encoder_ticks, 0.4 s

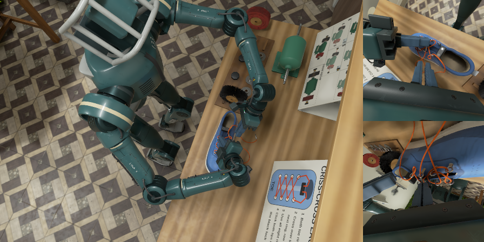R joints 47 32 -44 81 -75 102 43, 424 -115 126, -47 64 -61, -22 -75 -62, 2. L joints 80 14 -86 73 -71 69 -111, 480 -70 150, -21 -53 -83, -32 83 -45, 8. Torso joints 407. Base. Camera 471 -415 1252, -19 28 -94, 94 32 -10
2583,2414,1552,2968,1193,3204,2540,2,2962,2209,1068,2882,1245,2831,779,8,407,0,0,2048

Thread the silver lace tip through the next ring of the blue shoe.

2581,2482,1547,3108,1232,3137,2710,0,2985,2254,1071,2939,1251,2825,886,9,407,0,0,2048
